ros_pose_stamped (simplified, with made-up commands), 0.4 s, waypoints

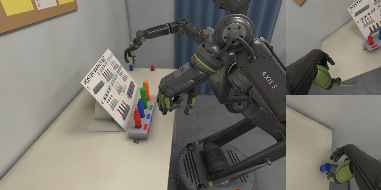R 538 -511 70, 0 0 -100, 86 -51 0, 37, tips 15 21 124, 24 72 125, 6 73 125, -10 40 66, -21 39 59. L 340 430 301, 0 0 -100, -100 9 0, 27, tips 15 -17 125, 15 -75 125, 6 -44 74, -10 -41 66, -21 -39 59. Base. Camera 399 817 599, 5 -85 -53, -100 0 -8
right_pose: {position: {x: 0.5385, y: -0.5111, z: 0.0700}, orientation: {x: 0.869, y: 0.496, z: 0.002, w: 0.001}}
right_gripper: {position: 0.0368}
right_thumb: {thumb_x: 0.0152, thumb_y: 0.0207, thumb_z: 0.1244}
right_index: {index_x: 0.0241, index_y: 0.0724, index_z: 0.1254}
right_middle: {middle_x: 0.0064, middle_y: 0.0726, middle_z: 0.1252}
right_ring: {ring_x: -0.0097, ring_y: 0.0400, ring_z: 0.0658}
right_little: {little_x: -0.0215, little_y: 0.0394, little_z: 0.0593}
left_pose: {position: {x: 0.3395, y: 0.4296, z: 0.3012}, orientation: {x: 0.676, y: -0.737, z: 0.000, w: 0.002}}
left_gripper: {position: 0.0273}
left_thumb: {thumb_x: 0.0152, thumb_y: -0.0173, thumb_z: 0.1249}
left_index: {index_x: 0.0154, index_y: -0.0754, index_z: 0.1255}
left_middle: {middle_x: 0.0061, middle_y: -0.0439, middle_z: 0.0742}
left_ring: {ring_x: -0.0099, ring_y: -0.0406, ring_z: 0.0657}
left_little: {little_x: -0.0211, little_y: -0.0389, little_z: 0.0593}
base: {forward: 0.0000, left: 0.0000, turn_left: 0.000}

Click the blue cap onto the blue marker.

right_pose: {position: {x: 0.5389, y: -0.5106, z: 0.0344}, orientation: {x: 0.868, y: 0.496, z: 0.002, w: 0.000}}
right_gripper: {position: 0.0243}
right_thumb: {thumb_x: 0.0153, thumb_y: 0.0259, thumb_z: 0.1243}
right_index: {index_x: 0.0241, index_y: 0.0650, index_z: 0.1254}
right_middle: {middle_x: 0.0064, middle_y: 0.0652, middle_z: 0.1252}
right_ring: {ring_x: -0.0097, ring_y: 0.0399, ring_z: 0.0657}
right_little: {little_x: -0.0216, little_y: 0.0392, little_z: 0.0587}
left_pose: {position: {x: 0.3399, y: 0.4293, z: 0.3012}, orientation: {x: 0.676, y: -0.737, z: 0.000, w: 0.002}}
left_thumb: {thumb_x: 0.0153, thumb_y: -0.0174, thumb_z: 0.1249}
left_index: {index_x: 0.0153, index_y: -0.0760, index_z: 0.1254}
left_middle: {middle_x: 0.0060, middle_y: -0.0440, middle_z: 0.0744}
left_ring: {ring_x: -0.0101, ring_y: -0.0406, ring_z: 0.0654}
left_little: {little_x: -0.0208, little_y: -0.0388, little_z: 0.0594}
base: {forward: 0.0001, left: 0.0000, turn_left: 0.000}
